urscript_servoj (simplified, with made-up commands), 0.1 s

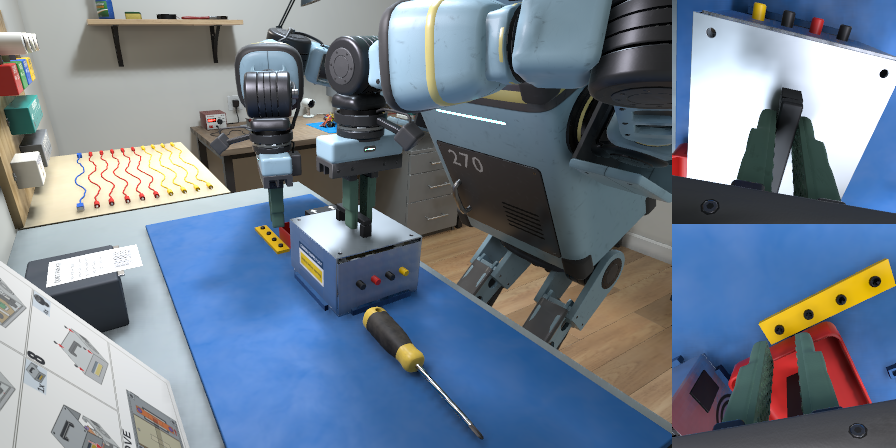R joints 138 22 -106 92 -74 80 82, 526 -79 72, 0 0 -100, -25 -97 0, 19. L joints 145 28 -103 107 -70 83 -15, 465 94 121, 1 0 -100, 100 0 1, 13. Torso joints 357. Base. Camera 768 583 365, -44 -80 -40, -88 48 -1
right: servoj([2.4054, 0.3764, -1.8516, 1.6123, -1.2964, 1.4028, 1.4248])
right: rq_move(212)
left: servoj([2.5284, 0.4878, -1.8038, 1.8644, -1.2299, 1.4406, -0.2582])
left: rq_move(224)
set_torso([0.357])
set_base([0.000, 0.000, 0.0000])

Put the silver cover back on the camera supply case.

right: servoj([2.4058, 0.3771, -1.8517, 1.6141, -1.2967, 1.4024, 1.4261])
left: servoj([2.5213, 0.4891, -1.8059, 1.8686, -1.2320, 1.4387, -0.2639])
left: rq_move(252)
